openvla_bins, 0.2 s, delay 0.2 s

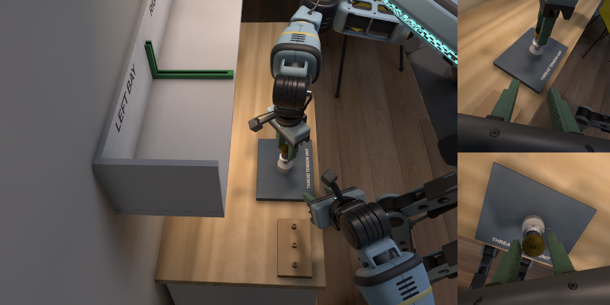R 148 -8 1176, 6 61 79, -53 -65 54, 37. L 202 95 1043, -23 -19 95, 94 -29 17, 42. Base. Camera 1020, -6 -62 -78

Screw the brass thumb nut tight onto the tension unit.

128 128 128 124 81 65 86 128 128 128 128 128 128 96 128 128 128
